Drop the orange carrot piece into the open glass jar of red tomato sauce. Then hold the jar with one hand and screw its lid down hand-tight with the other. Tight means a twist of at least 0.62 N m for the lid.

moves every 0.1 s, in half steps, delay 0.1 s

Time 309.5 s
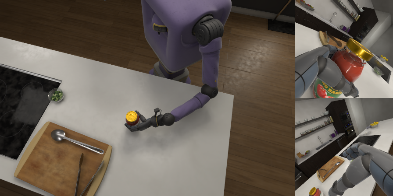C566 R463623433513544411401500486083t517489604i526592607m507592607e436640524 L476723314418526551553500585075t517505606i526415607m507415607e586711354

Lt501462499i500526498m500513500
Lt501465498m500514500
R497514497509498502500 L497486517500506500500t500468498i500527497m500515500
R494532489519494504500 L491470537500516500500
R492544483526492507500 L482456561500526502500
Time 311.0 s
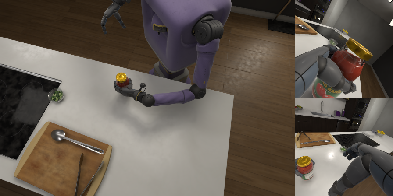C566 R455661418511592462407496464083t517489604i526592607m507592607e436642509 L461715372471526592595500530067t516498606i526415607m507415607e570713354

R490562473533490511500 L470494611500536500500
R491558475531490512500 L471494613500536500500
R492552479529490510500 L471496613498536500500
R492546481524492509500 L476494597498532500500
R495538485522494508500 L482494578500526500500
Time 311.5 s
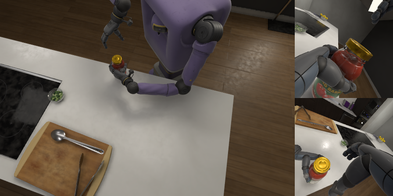C566 R452678411503600492411499455083t517489604i526592607m507592607e438643495 L453715403504526597600500496067t516498606i526416607m507415607e551714362

R498524490513496505500 L489494545500514500500
hold
R504498501500500500500 L502494500
hold
hold
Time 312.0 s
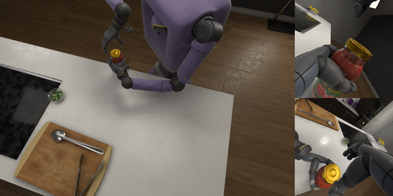C566 R451682409500600500412500452083t517489604i526592607m507592607e439644490 L451715411513526596599500487067t516498606i526416607m507415607e542713366

hold
L502494502
hold
hold
R502496502
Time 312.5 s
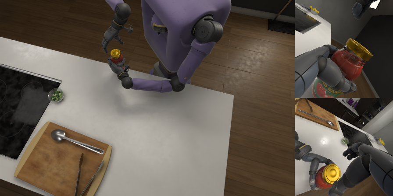C566 R451682409500600500412500452083t517489604i526592607m507592607e439644490 L451715411513526596599500487067t516498606i526416607m507415607e543713366

hold
hold
R503530503t500503501i500497500m500497500
R503560503t500504501i500495500m500495500
R503564503t500502501i500498500m500498500
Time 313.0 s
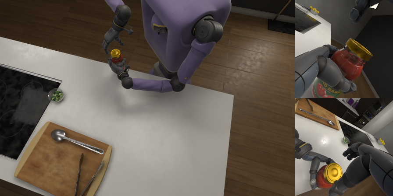C566 R451687409500600500412500452083t517490605i526590607m507590607e439645490 L451715411513526596599500487067t516498606i526416607m507415607e543713366

R502548502t500510503i500493501m500496501
R502524502t500502501i500499500m500499500
Rt500510502i500494501m500497500
Rt500515502i500489501m500495501
Rt500517502i500488501 Lt504470499i500527498
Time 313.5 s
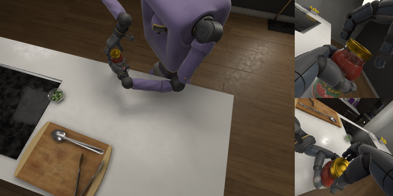C566 R451696409500600500412500453070t517499607i526585607m507585607e439651490 L451715411513526596599500487067t516498606i526416607m507415607e543713366

Rt500495498i500497499m500497499
Rt500485497i500504499m500499499
R500498502t500497499i500498499m500501499 L502494502498502502500
Rt501516500i500487499m500494500
Rt501529499i500480497m500489499
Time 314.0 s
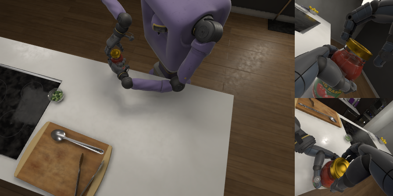C566 R451696409500600500412500453064t517500607i526580607m507580607e439651490 L451715411513526596599500486067t517498606i526416607m507416607e542713366

Rt500497499i500496500m500496500
R502496502t500500499i500494500
Rt500512500i500488499m500494500
Rt501525498i500482497m500492499
Rm500492499
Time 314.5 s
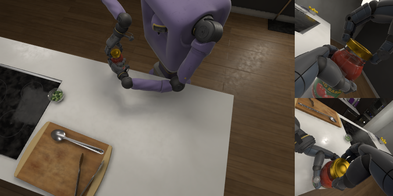C566 R451696409500600500412500453054t517505607i526575607m507575607e439651490 L451715411513526596599501486067t517498606i526416607m507416607e542713366

Rt502525497i500480496m500489499
hold
hold
R502496502500522500500t502531494i500476494m500487498
R502496502500548500500t502532494
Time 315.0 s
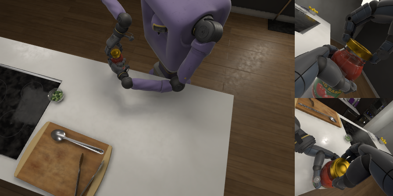C566 R451696409500600500412500453053t517506607i526574607m507574607e439651490 L451715411513526596599501486067t517498606i526416607m507416607e542713366

R502496500500568500500e521488446
R500496500500580500500i500476494m500487498e531460434
R500496502500586502500e537442435
R500496502500588502500e542446438
R498494502498588502500
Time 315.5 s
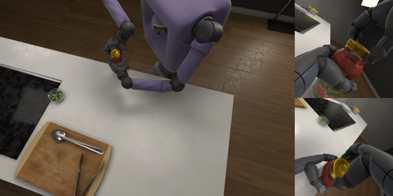C566 R451696409501600500401501515052t517506606i526574607m507574607e446644476 L451715410513526596599500486067t517498606i526416607m507416607e542713366

R498494502498588502500
R499496504500588502500e534508456
R499496504500588502500e538488457
R499494504500588502500e537488461 L502496502t501470499
R499496504500588502500e536492466
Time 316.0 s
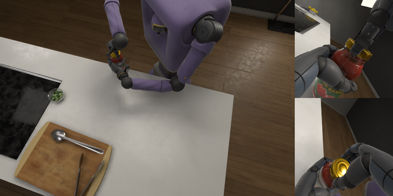C566 R450696409501600500445501583052t516506606i526574607m507574607e456641463 L451715411514526596599501486067t517498606i526416607m507416607e542713366

R499494504498588502500t504533494e530496469
R499494506498588502500e523502475
R501494506500588502500
R501494506500586502500e504522491
R501496506500586500500
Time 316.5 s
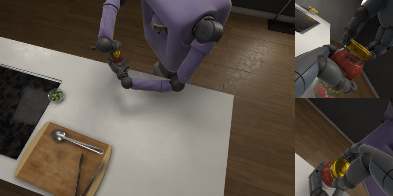C566 R451696409500600500533501594052t516506606i526574607m507574607e463641456 L451715410514526596599500486067t517498606i526416607m507416607e542713366

R501496506500588500500 L502496502500498500500
R502496508498588500500
R502496508500588502500
R502496508500588500500e448502562
R501496506498588500500
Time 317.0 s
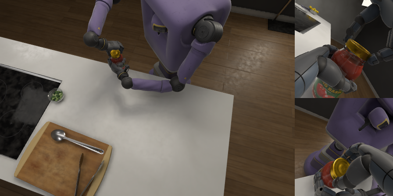C566 R451697409499600501592501539052t516506606i526574607m507574607e455644463 L451715410513526596599500486067t517498606i526416607m507416607e542713366

R501496506498588500500
R503496505500588500500
R503496505500588500500 L502496502t500470499
R503496503498588502500
R503496503498582502500
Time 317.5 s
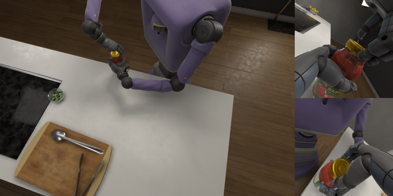C566 R451697410500600501591501458052t517506606i526574607m507574607e442640484 L451715411513526596599500486067t517498606i526416607m507416607e542713366

R503496503498574500500
R503496503498566500500
R502494502498562502500t508533494e511442522
R500494502498558502500
R502494502500554502500t513533495i500476494
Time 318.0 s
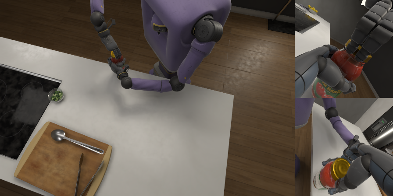C566 R451697410500600501547500412052t510507606i526574607m507574607e441628497 L451715411514526596599500485067t515498606i526415607m507415607e542713366

R502494502500550502500
R500494502498544502500t516533495
R501494504500528502500
Rt519533494m499487498 Lt505470499m500515500
R500494502500508500500
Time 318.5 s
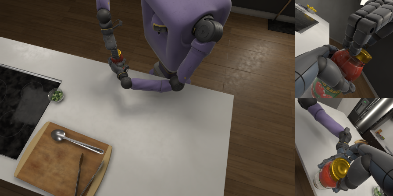C566 R451697410500600500517500401051t508507606i526574607m507574607e448614495 L451715411516525595599500484067t513498606i526415607m507415607e541712366

Rt521533494m499487498
hold
Rt523533494i499476494m499487498 Lt506470499
R500494502502516502500i499476494m499487498
R500494502502524502500t523534493i499476494m499487498
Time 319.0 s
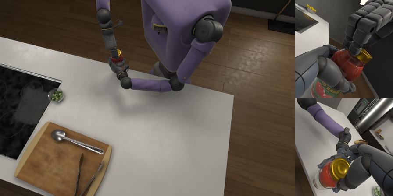C566 R451697410501600500516500401051t509507606i526574607m507574607e448613495 L451715411516526595599500483067t514498606i526416607m507415607e541712366

R502494502500520502500t524534493i499476494m498487498
Rt519534493i499476494
R507496503t518533493i499477494 Lt507469499
Ri499477494
R507496503502502500500t512526497i499482496m500491499
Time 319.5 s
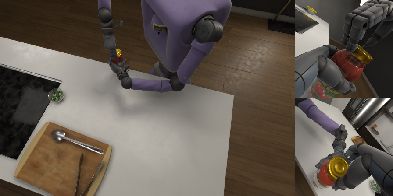C566 R450697410500600500507500400051t514507606i526573606m507573606e451609492 L451715411515526596599501484067t514499606i526416607m507416607e542713366

R509494502502498500500t505509500i499494499m500497500
R509494502502492500500t500499500i500501500m500501500 Lt508469499m499514500
R509496502502488500500t501497500i500503500m500503500
R507496503502488500500t502495500i500505500m500505500
R506496501502488500500t504486498i500519499m500516500
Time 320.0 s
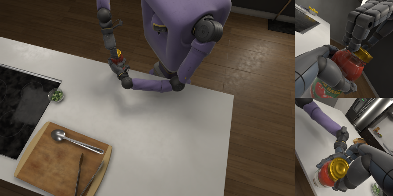C566 R451696410500600500514500401057t512503606i526576606m507576606e449612494 L451715410513526596599501486067t517498606i526416607m507416607e542713366

R504496501500486500500t504485498i500519499
R502488502500482500500t503489499i500512500m500511500
R503480503500478500500t502496499i500504500
R503476503500474500500
R503474503500472500500 L503492497498498500500
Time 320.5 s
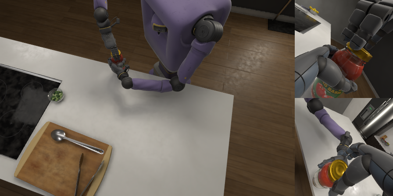C566 R451694410500600501531500405083t516489604i526593607m507592607e445617497 L451715411513526596599500487067t518498606i526416607m507416607e543713366

R501472506500472500500i500499500 L512494469498490500500t503470499m499514500
R500472508500468500500 L521494436500478500500
R496476517500466500500 L528496412500470500500
R489480527500468500500 L531494404500466500500
R485484534498468500500 L531494404500464500500
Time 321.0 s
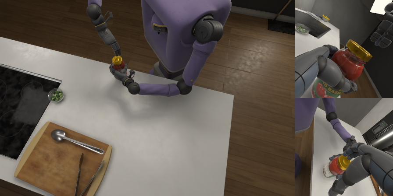C566 R449687413500600501557501418083t517489604i526592607m507592607e441624500 L455715395495526596600500505067t518498606i526416607m507416607e552714361

R484486538500468500500 L529494408498462500500e568496471
R481490543500468500500 L528496412498462500500t502470499e564494476
R481492545500468500500 L528494412500464500500e557494482
R482492541500470500500 L528494410500466500500e550492485
R483494536500474500500 L529494406500468500500e544488487
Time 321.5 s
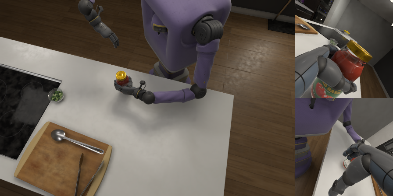C566 R444685423499600500580500439083t517489604i526592607m507592607e439630505 L462715369462526589592500539067t517498606i526416607m507416607e572713355

R486494532500478500500 L530494400500470500500e536486488
R490494529500480500500 L529496398498472500500e532486487
R496496517 L529496398498470500500e530488487
R500498508 L531496397500466500500e529488490
R501496504500500500500 L531494397500464500500e525488493
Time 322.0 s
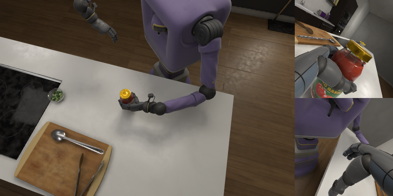C566 R440684429500600500588500453083t517489604i526592607m507592607e438632507 L469715340438526574576500565067t517498606i526416607m507416607e583710352

L530494400498464500500e521486492
L526500413498466500500e515490493
L523506428498470500500e507496496
L514522458500484500500e495508507
L504532483500494500500
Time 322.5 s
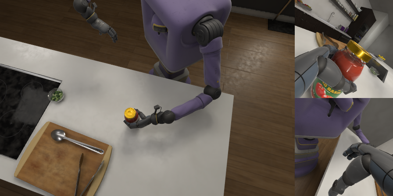C566 R440684429500600500588500453083t517489604i526592607m507592607e438632507 L476716317419526553555500584067t517498606i526416607m507416607e589708351

L502526500
L501510504
L503500503
R503498503 L501500504
hold
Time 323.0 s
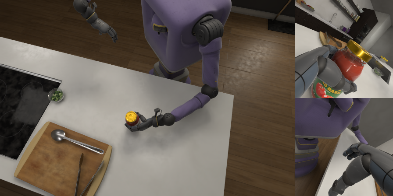C566 R440684429500600500588500453083t517489604i526592607m507592607e438631507 L476722314418525551552500585067t517498606i526416607m507416607e587711354

hold
Lt501470499
hold
R501498504
L501498504
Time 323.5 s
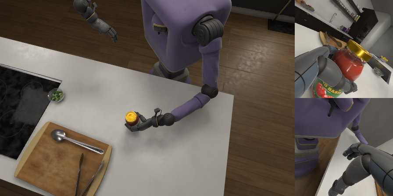C566 R440684429500600500588500453083t517489604i526592607m507592607e438632507 L476723314418526551552500585067t518498606i526416607m507416607e587711354

Lt500470499
hold
hold
Lt499485501i500514500m500507500
Lt501500500i500499500m500499500
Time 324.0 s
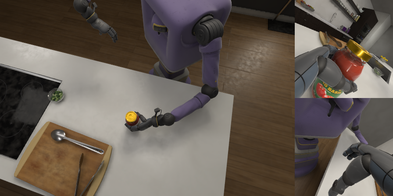C566 R440684429500600500588500453083t517489604i526592607m507592607e438632507 L476723314418526551552500585067t518498606i526416607m507416607e587711354

Lt500502500i500498500m500498500
L502498502t500503500i500496500m500496500
L502496502t500508499i500495500m500495500
R501498504 Lt499509498i500494500m500495500
L502494500t499508498i500496500
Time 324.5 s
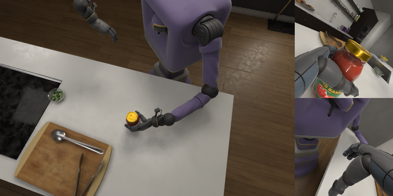C566 R440684429500600500588500453083t517489604i526592607m507592607e438632507 L477723314418526551553500585079t517506606i526412607m507412607e587711354

L508494498t499505498
L522492489t500501499
L535492480t500498500
L548490474t500498501
L555484468t500498501
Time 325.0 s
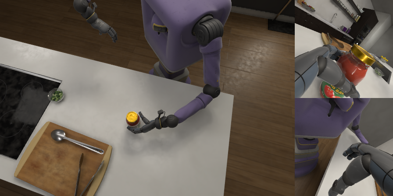C566 R440684430500600500588500453083t517489604i526592607m507592607e438632507 L482722311418526551553500585083t517512603i526408607m507408607e589710354

L562466464
L563452462
L556450468
L542460477i500500499
L522476489
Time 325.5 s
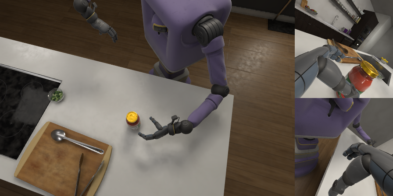C566 R440684430500600500588500453083t517489604i526592607m507592607e438632507 L498712301418526551552500585083t517511604i526408607m507408607e599705352

L508490498
hold
hold
hold
hold
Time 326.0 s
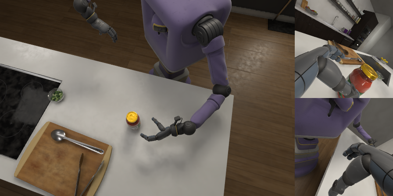C566 R440684430500600500588500453083t517489604i526592607m507592607e438632507 L500711300418526551553500585083t517511604i526408607m507408607e600704351

hold
hold
hold
hold
hold
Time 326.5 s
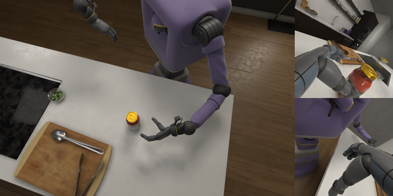C566 R440684429500600500588500453083t517489604i526592607m507592607e438632507 L500711300418526551552500585083t517511604i526408607m507408607e600704351

hold
hold
hold
hold
hold
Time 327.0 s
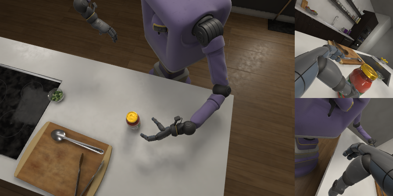C566 R440684430500600500588500453083t517489604i526592607m507592607e438632507 L500711300418526551552500585083t517511604i526408607m507408607e600704351

done
